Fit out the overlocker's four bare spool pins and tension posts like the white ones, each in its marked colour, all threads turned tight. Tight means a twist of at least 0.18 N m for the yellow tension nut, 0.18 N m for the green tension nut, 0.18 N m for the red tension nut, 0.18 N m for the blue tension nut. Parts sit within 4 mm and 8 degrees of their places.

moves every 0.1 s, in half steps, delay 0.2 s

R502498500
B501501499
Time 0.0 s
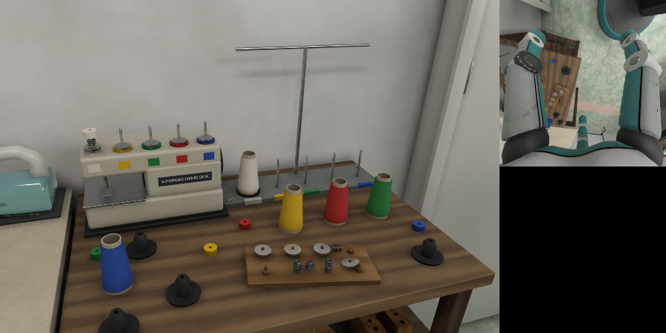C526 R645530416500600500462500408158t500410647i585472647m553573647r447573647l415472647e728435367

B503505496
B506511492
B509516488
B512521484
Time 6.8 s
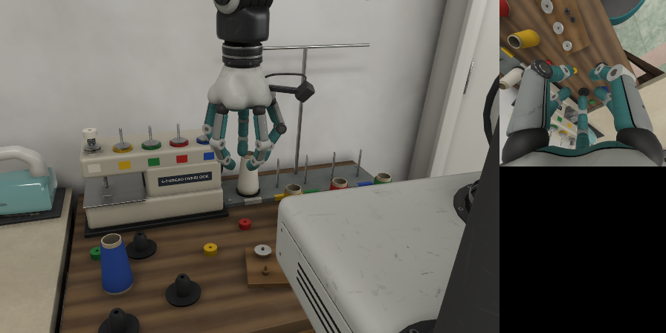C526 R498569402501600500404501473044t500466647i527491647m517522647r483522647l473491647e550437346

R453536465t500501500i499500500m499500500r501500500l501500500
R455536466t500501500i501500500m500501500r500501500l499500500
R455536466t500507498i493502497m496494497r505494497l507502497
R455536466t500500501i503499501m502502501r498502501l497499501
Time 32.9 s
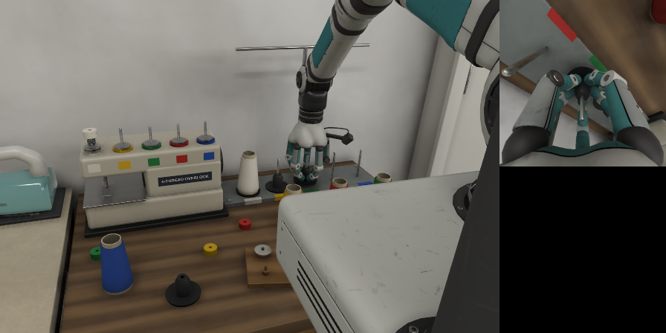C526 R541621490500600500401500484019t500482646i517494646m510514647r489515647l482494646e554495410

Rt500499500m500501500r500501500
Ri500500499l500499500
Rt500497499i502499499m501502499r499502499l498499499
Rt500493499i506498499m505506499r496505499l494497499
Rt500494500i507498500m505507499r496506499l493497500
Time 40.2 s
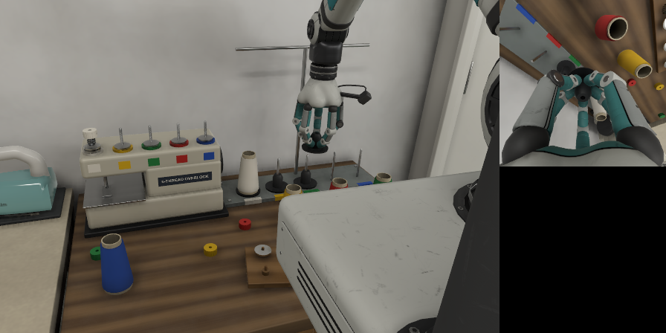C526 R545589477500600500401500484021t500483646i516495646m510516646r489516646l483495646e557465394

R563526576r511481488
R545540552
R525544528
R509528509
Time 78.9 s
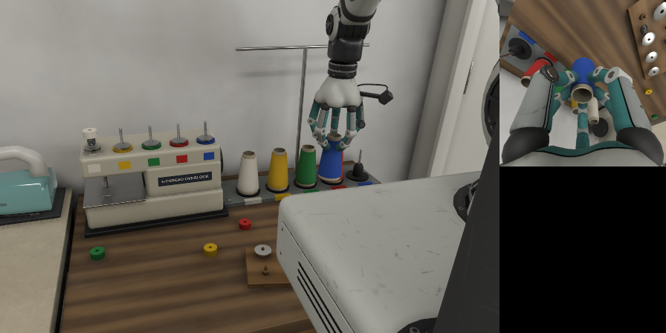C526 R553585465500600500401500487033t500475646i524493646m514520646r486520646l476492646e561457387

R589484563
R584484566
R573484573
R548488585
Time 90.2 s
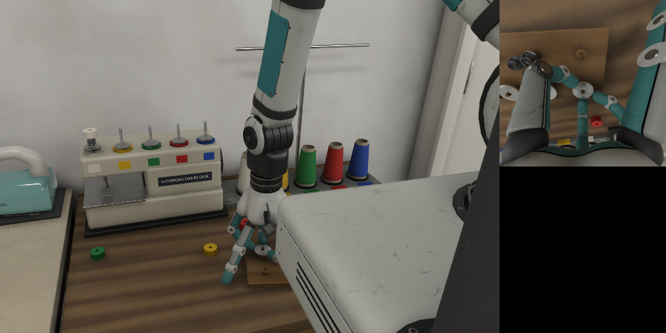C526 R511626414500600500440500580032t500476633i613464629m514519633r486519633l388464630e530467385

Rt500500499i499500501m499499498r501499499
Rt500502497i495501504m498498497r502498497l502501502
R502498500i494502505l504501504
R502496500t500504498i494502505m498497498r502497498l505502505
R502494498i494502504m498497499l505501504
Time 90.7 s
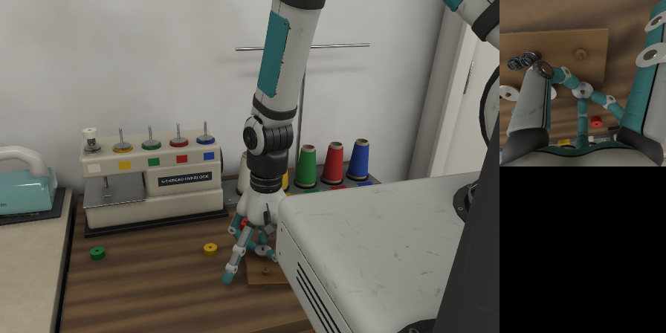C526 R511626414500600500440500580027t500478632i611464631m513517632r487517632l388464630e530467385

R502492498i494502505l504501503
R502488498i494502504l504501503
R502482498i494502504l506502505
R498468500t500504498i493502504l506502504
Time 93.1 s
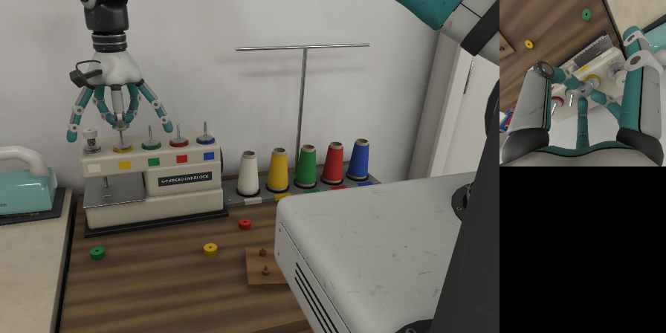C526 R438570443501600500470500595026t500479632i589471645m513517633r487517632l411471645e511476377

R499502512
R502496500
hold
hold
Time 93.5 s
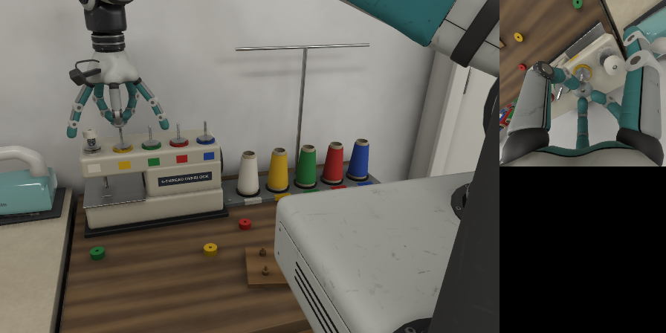C526 R435572450500600500470500596027t500479632i589471645m513517633r487517633l411471645e508485382

hold
R502504498
R502510498
R504510498
R504506498
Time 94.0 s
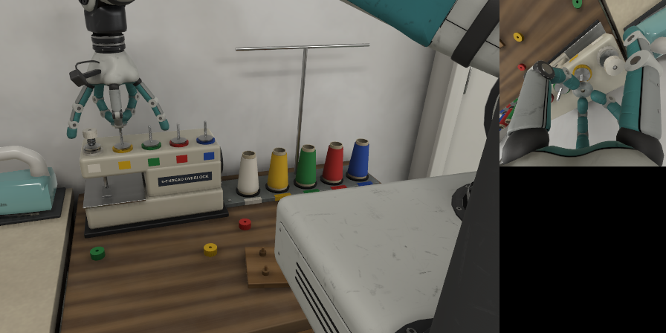C526 R435573449500600500470500596027t500479632i589471645m513517633r487517633l411471645e508485382

R504506498
R502506498
R502504498
hold
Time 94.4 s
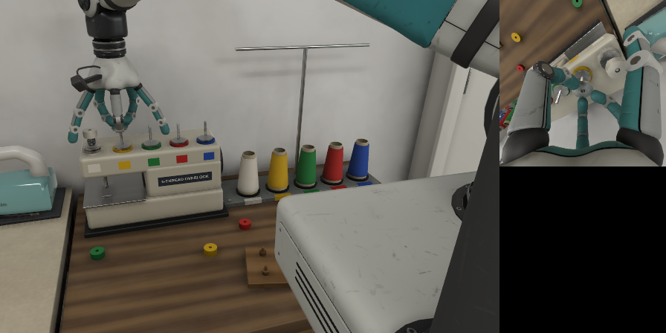C526 R435575450500600500470500596027t500479632i589471645m513517633r487517633l411471645e508486382

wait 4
R504496498
hold
hold
Rt500505497m496496497r501495497
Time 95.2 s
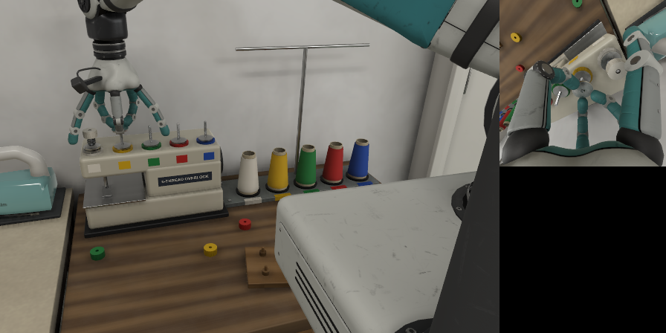C526 R435576450500600500470500595027t500479632i589471645m513517633r487517633l411471645e508486382

hold
R502500496
R502516496t500504498m497496498r502496498
R502532498m498497498r502497498
R504540498i501500499l499500499
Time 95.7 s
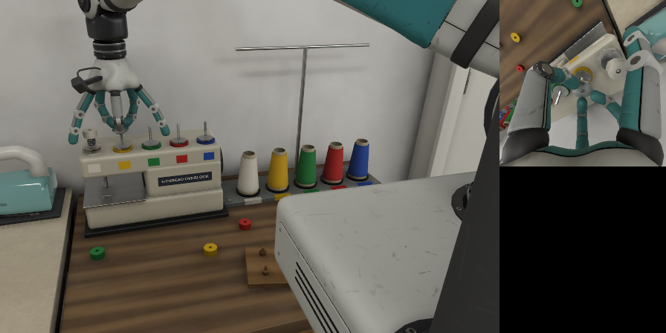C526 R435576449500600500470500596026t500478632i589471645m512517633r486517633l411471645e508486382

R504532498t500503498m499498498r501498498
R504516498t500501499i501500500m499499499r500499499l499500500
R502502498t500499500i500500501m500501500r499500500l500500501
Ri499500501r499501500l501500501
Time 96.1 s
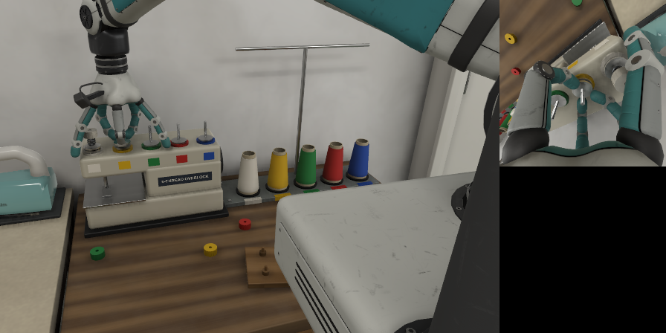C526 R436583449500600500470500596026t500478633i590471645m512517633r487517633l411471645e507489383

Rt500498500m501501500
Ri499500500m501502500r499502500l501500500
Rt500496500m503503500r498503500
Rt500497500
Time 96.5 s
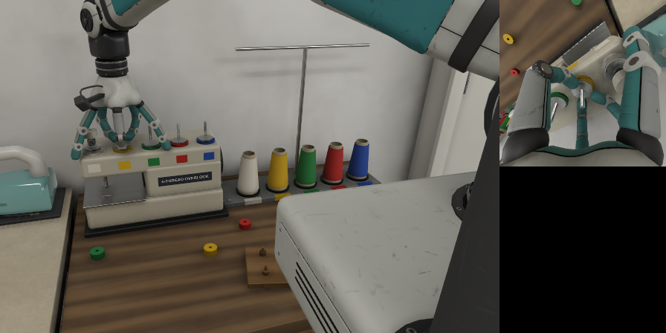C526 R435584449500600500470500596029t500477632i590471645m513517633r486517632l411471645e507490383

R504484498t500498500
R504454498
R515432493t500504500i524492484m498498500r503499500l476492484
R540430482500502500500t500505500m497496500r504497500
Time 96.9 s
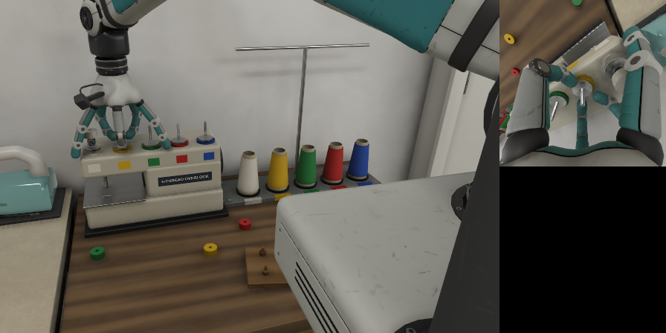C526 R436582449500600500470500596035t500474632i589471645m515520633r484520632l411471645e507489383

R567450470500504500500t500505500m497496500
R588482460500504500500t500501499i507498494m499499499r501499499l493498494
R597512455t500499500m499500500r501500500
R599530455498504500500t500499500m499499500
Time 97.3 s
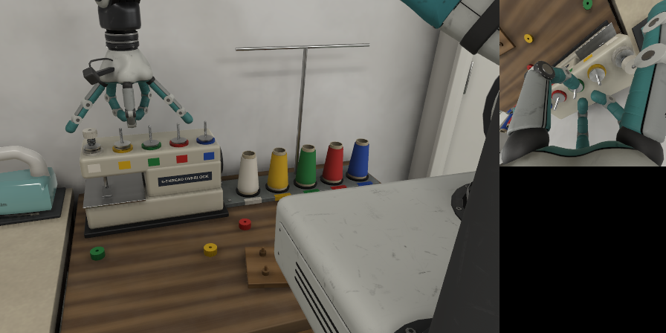C526 R445570445500600501472499596027t500479632i611464630m513517633r487518632l389464630e513475379

R601536455t500502499i499500501m498498499r501498499l501500500
R601538455500504500500t500505498i494502505m497496498r502496498l504501503
R601538455500504498500t500505497m497496497r503496497l506502505
R599540455500504498500t500500501i502499498m501501501r500500501l498499498
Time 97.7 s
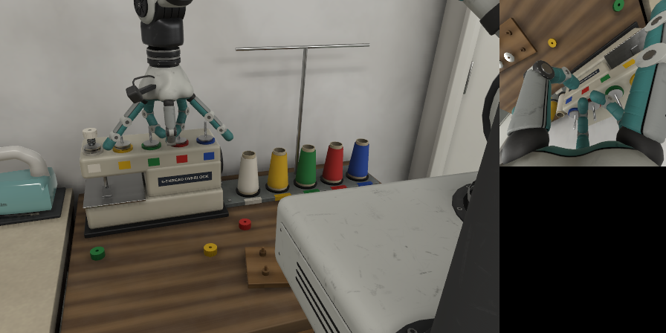C526 R468578435499600500475500597023t500480631i611464631m511515632r488516631l389464631e526458372

R599540455500504500500l496499497
R601538455498504500500
R601538455498504500500
R599540455500504498500
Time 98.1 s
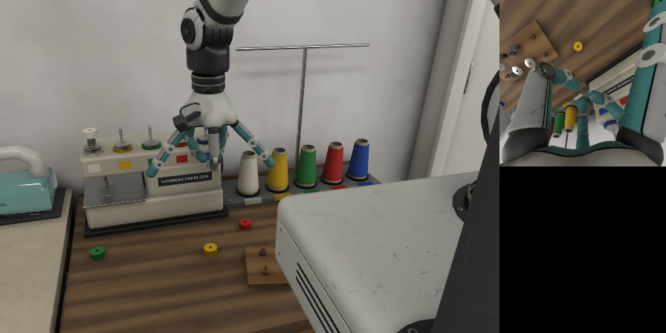C526 R487586427500600500477499597023t500480632i612464630m511515632r489516632l388463630e532453370

R599540455500504498500
R599538455500504500500
R598538457500504500500
R599540455
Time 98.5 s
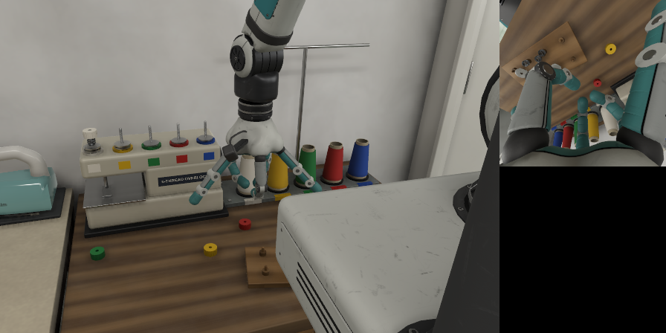C526 R507595417500600500480500598024t500480632i613463629m512516633r488516632l387463629e539449368

R599540455500504498500
R599542455
R590542460500504500500
R571536469
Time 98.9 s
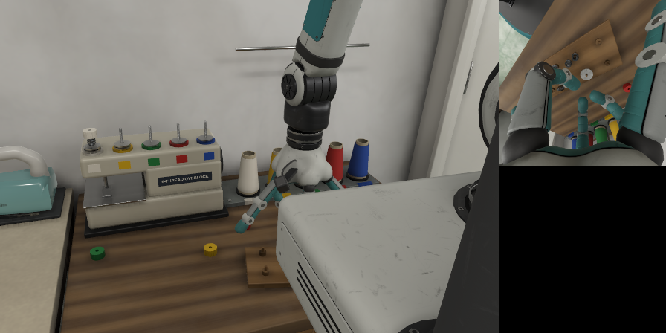C526 R531605407500600500483500599024t500480632i613463629m512516633r488516632l387463629e547448371

R550528477
R525514486
hold
hold
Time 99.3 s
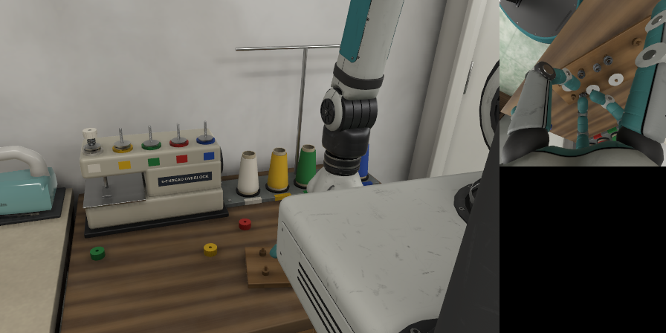C526 R542611402500600500484500599024t500480632i613463629m512516633r488516632l387463629e551450376

hold
hold
R502500500
hold
hold
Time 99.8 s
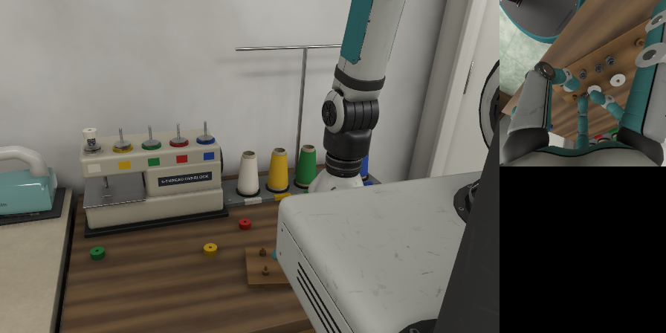C526 R542611402500600500484500599024t500480632i613463629m512516633r488516632l387463629e551450376

hold
R502526498
R502554498
R500566500
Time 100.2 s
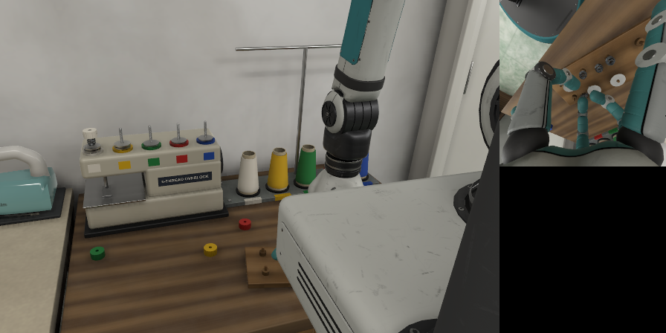C526 R542611402500600500484500599024t500480632i613463629m512516633r488516632l387463629e551450376

R500558500t500501500m499498500r501499500
R502536498t500505500m497496500r503496500
R504514496m497496500
R502500498t500504500m497496500r503496500
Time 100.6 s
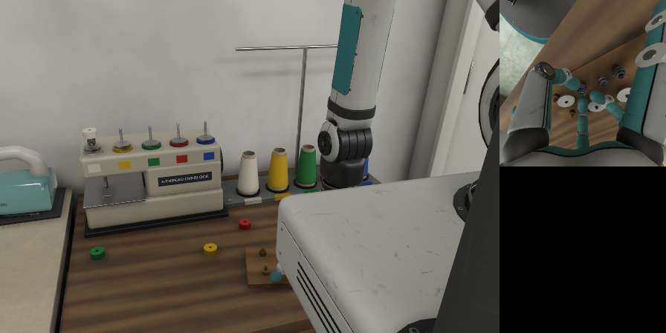C526 R541625402500600500484500599023t500481632i613463629m511515633r489516632l387463629e547460387

Rt500504501m497496500r503496500
Rt500499500m500500499r503496500
Rt500501499m499499498r500499499
Rt500503497i498501502m498497497r501498497l502500501
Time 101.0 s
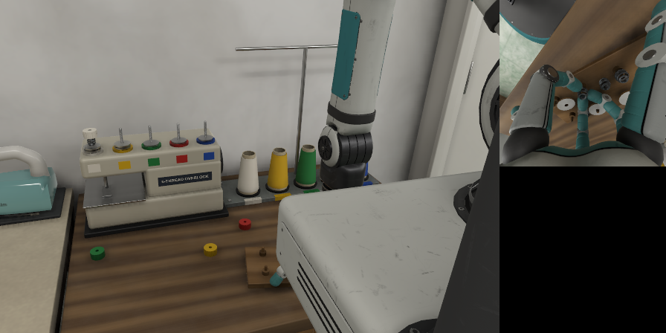C526 R542625402500600500484500599013t500485633i613463629m508512634r492512633l387463629e546462388

R502496498t500505497i494502505l505502505
R502488500l506502505
R500468500i494502505l506502505
R494450501i494502505m499496498l508502506
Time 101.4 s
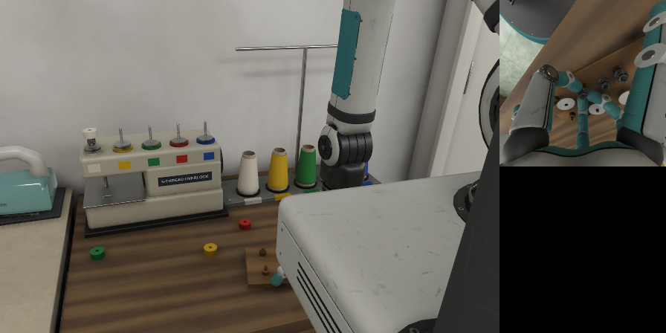C526 R542625402500600500484500599012t500485632i610464632m508512632r492511632l390464631e547462388

R464440515i494502505l504501503
R433438530i494502504
R412442540i494502504l499500499
R408446542t500504497i494502504m498496498r502498498l499500499
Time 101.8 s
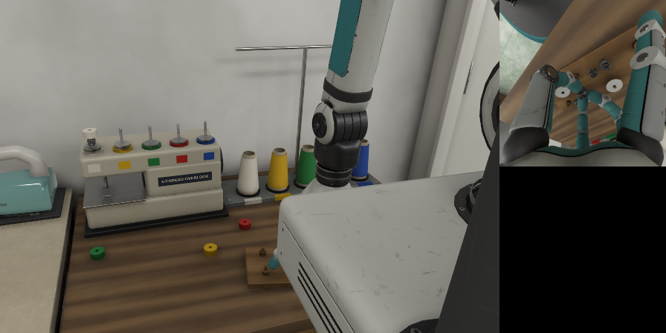C526 R536614405500600500484500599012t500485632i603467638m508512632r492511632l401467640e547455381

R408450542i493502504
R408452542m498496497r502497498
R408452542t500505497
R408452540i496502502
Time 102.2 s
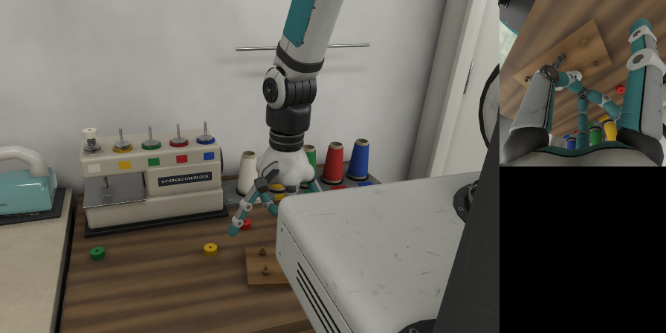C526 R516603414501600500484500599012t500486632i595469642m508512633r492511632l404469643e541451373

R408454542i496502502l496499497
R408454542
R408454542m498495497
R408452542
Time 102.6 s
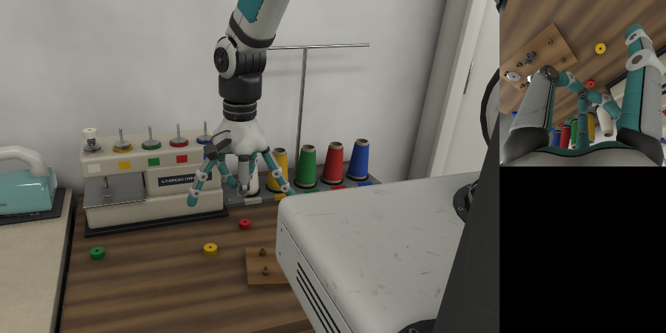C526 R496594423501600500484500599012t500486632i591471644m508512632r492511632l405469643e536452371

R408452542
R408452542
R408452540
R408452542
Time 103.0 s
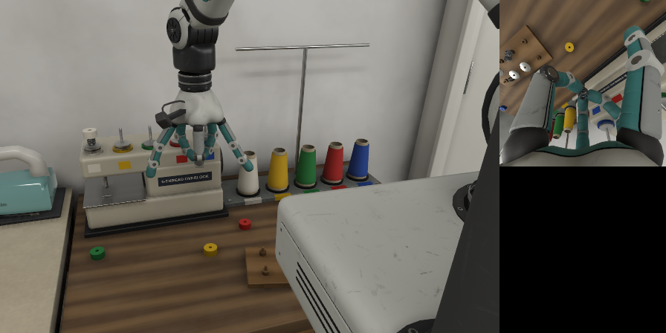C526 R476584432501600500484500599012t500486632i590471645m508512632r492511632l405469643e529456372

R408454542
R408458542
R410464540
R414470538
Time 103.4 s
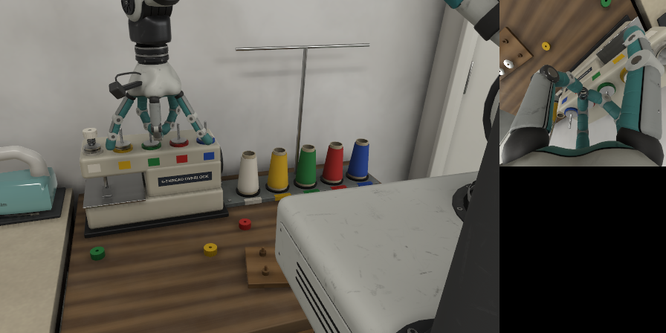C526 R455574441501600500484500599012t500486632i590471645m508512632r492511632l405469643e521464375

R429488531
R448508523
R471512513
R491504505
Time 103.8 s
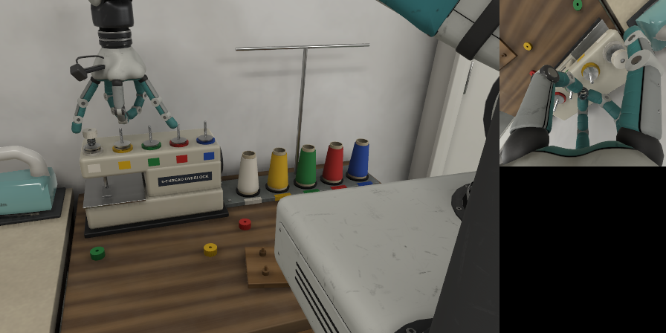C526 R438571448501600500484501599012t500486632i590471645m508512632r492511632l405469643e511480380

hold
hold
hold
R502498498
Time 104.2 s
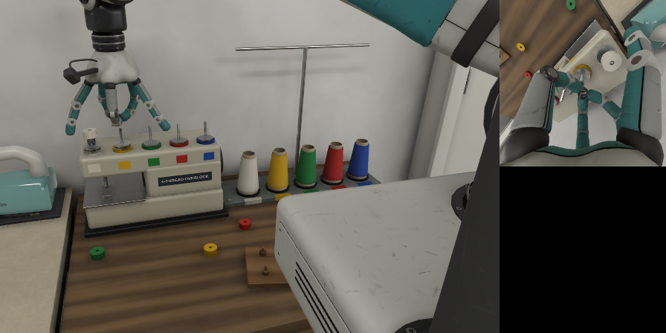C526 R435572449500600500484500599012t500486632i590471645m508512632r492511632l405469643e509485382

R502500498
R504506498
R504510498
R504510498
R504506498
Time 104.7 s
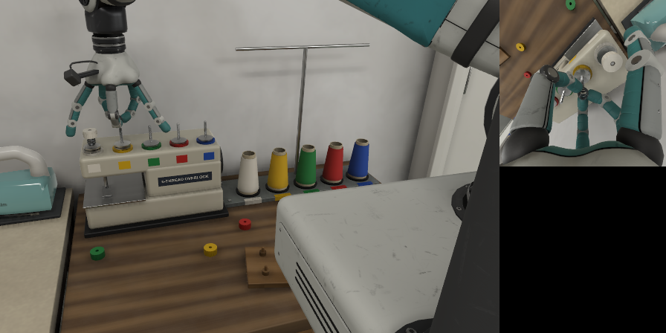C526 R436573450500600500484500599012t500486632i590471645m508512632r492511632l405469643e508486382

R504506498
R504506498t500505496i499500500r502498499
hold
hold
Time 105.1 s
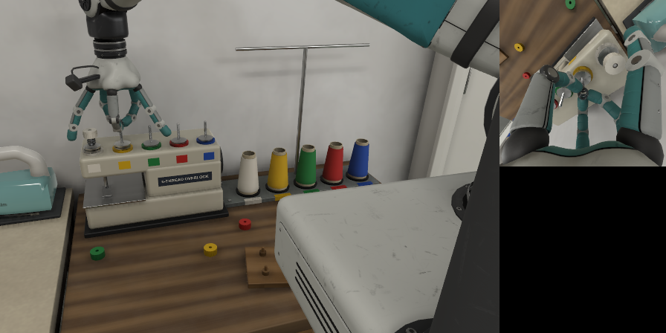C526 R436575450500600500484500599012t500486632i590471645m508512632r492511632l405469643e508486382

hold
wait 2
R502496496
hold
hold
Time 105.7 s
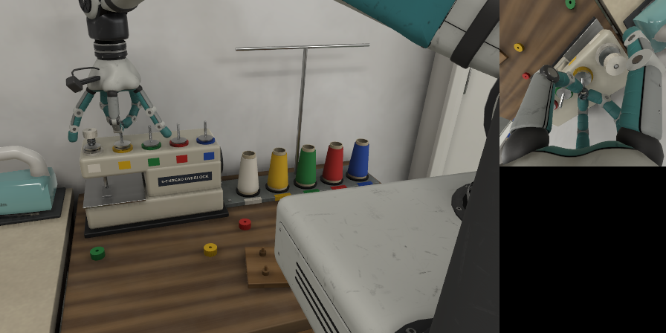C526 R436576449500600500484500599012t500486632i589471645m508512633r493511632l405469643e508486382

hold
R504514498
R504530498
R504534498
R502526498t500504497m498496498l496499497
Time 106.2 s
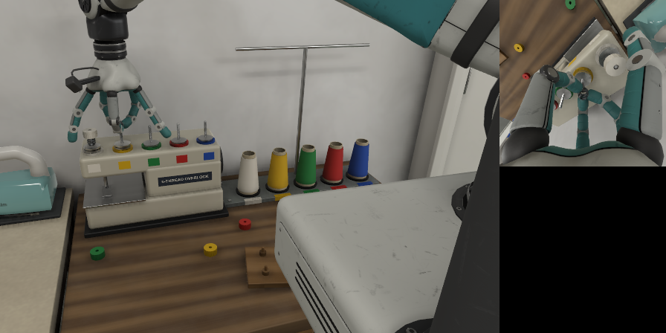C526 R436577449500600500484500599012t500486632i589471645m508512633r493511632l405469643e508486382

R502512498t500501499m499499499r500499499l499500499
R502500498t500499500m500500499r500501500l499500500
Rm501501500
Rt500499500r499501500
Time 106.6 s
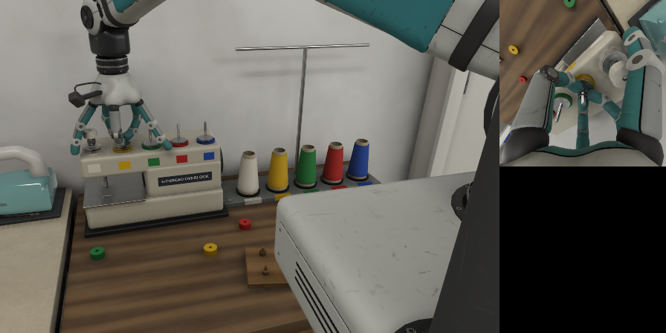C526 R436583449500600500484500599013t500485632i589471645m508512633r492511632l407470644e507489383

Rm501501500r499501500
Rt500497500i504499498m502503500r497503500l496499498
Rt500496500m503503500r497504500l497499498
Rt500497500i508497496m502502500l494498496
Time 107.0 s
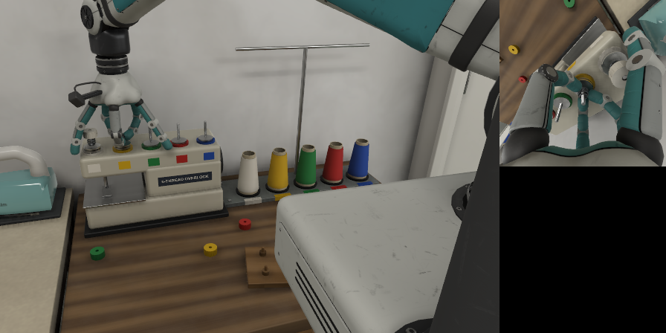C526 R436583449500600500484500599016t500484632i589471645m509513633r492513632l405469643e507489383

R504492498i514495492l491497493
R504466498i515495490l492497494
R505440492t500498500i513496490m501501500r499501500l490496491
R514436461500506500500t500495500i509497493m503504500r497504500l491497492
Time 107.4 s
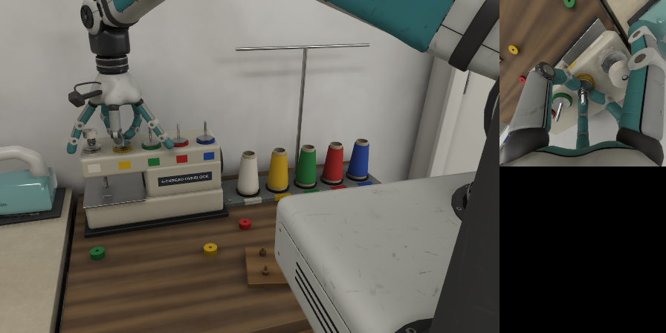C526 R436582449500600500484500599023t500481632i597468641m512516633r489516632l400468640e508489383

R529456428500514500500t500492500i506498495m505507500r495506500l493498494
R552486420500516500500
R575514431500516500500i501500499l496499497
R591534448500518500500i503499497
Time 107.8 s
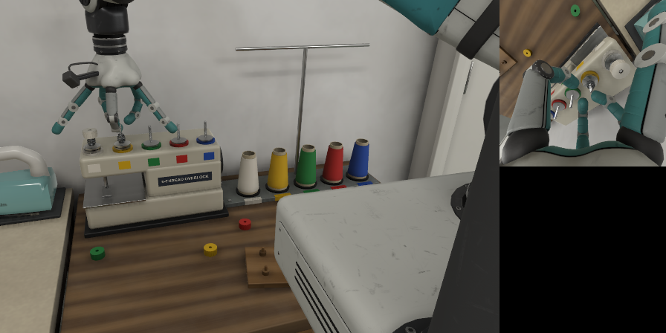C526 R440571440500600500490500600034t500475632i612464630m515520633r486520632l394466636e513471375

R598540459498518500500l496498497
R600542467498516500500l496498496
R601544473500516498500l496498496
R601544475500516498500
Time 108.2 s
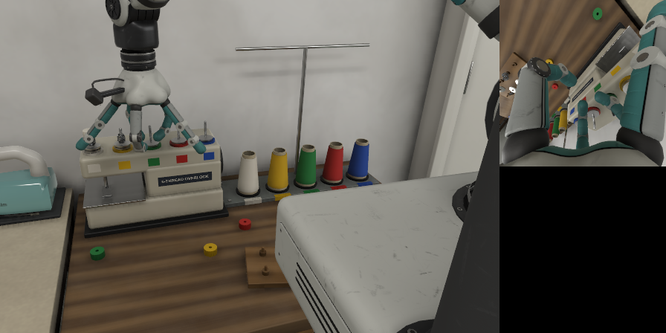C526 R456577430500600500501500600040t500472632i611464631m517523633r484522633l391465633e520461371

R601544477500516500500
R601544477500518500500l499500499
R603544477500518500500
R602544479500516500500
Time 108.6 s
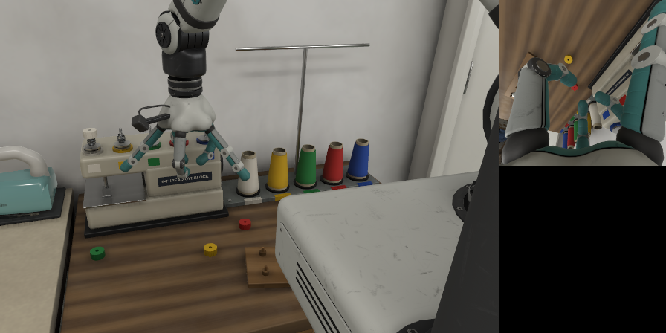C526 R477587425500600500513500599040t500472632i612464630m517523633r484522633l388463630e528455370

R600544479500516500500
R601544477498516498500
R601546477500516498500
R598548479500516500500
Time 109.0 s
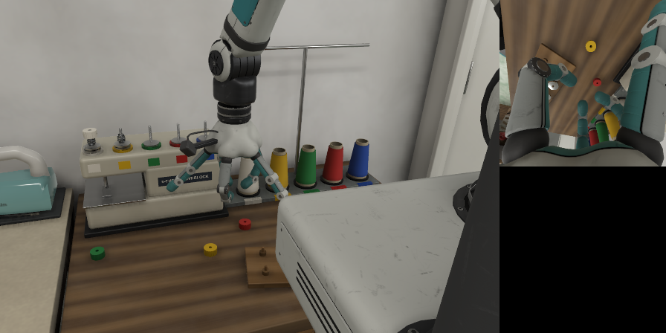C526 R498597421499600500526500597040t500472632i612464630m517523633r484522633l387463629e535453372

R594546479500516500500
R576540483
R555532487500504498500
R529518493
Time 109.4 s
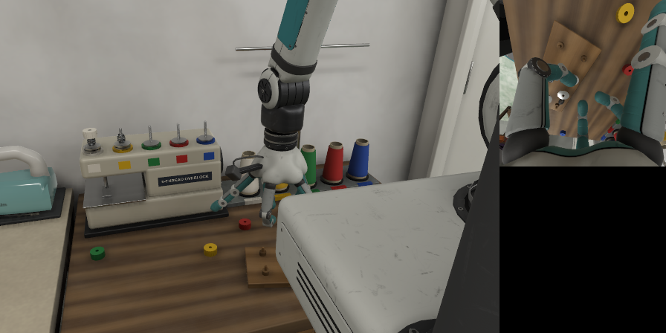C526 R519607417500600500537500593040t500472632i612464630m517523633r484522633l387463629e541454377

R510506497
hold
hold
hold
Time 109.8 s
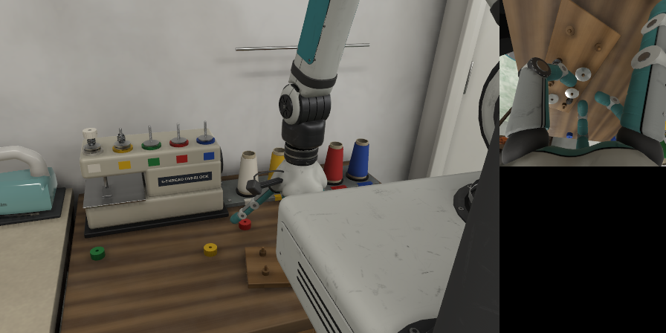C526 R526612415500600500539500592040t500472632i612464630m517523633r484522633l387463629e543455380

hold
hold
R502498500
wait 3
R502528498
R502556500
R500562500
